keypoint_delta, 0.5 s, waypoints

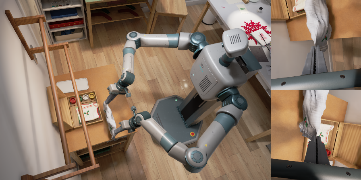R -32 1263 561, -46 84 -27, -80 -53 -27, 2. L 39 1263 357, -53 84 -8, 80 53 28, 2. Base. Camera 1448, 11 88 46, 99 -13 0

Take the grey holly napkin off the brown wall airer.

R635646547497498498504502500 L634645547498499499505504502 B500500500
